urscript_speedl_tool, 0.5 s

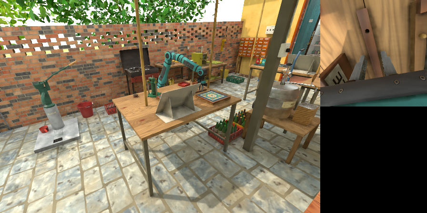R 480 669 1745, 0 100 1, 50 1 -87, 34. Base. Camera 697, -2 45 89, 100 5 0

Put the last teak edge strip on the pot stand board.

speedl(in_tool([0.001, -0.001, 0.010, 0.00, 0.00, 0.00]), a=5)
rq_move(177)
set_base([0.000, 0.000, 0.000])
